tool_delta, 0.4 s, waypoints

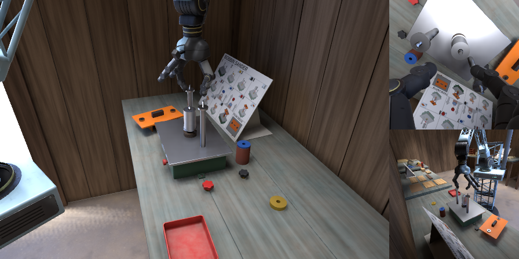R -7 370 901, 1 100 0, -80 1 60, 56, tips 0 -41 176, 30 125 157, 0 38 178, -30 124 157. Camera 663, 0 52 86, 100 1 0

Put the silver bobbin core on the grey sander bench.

R507515575500500489499t500500500i500501500m500500500r500500500
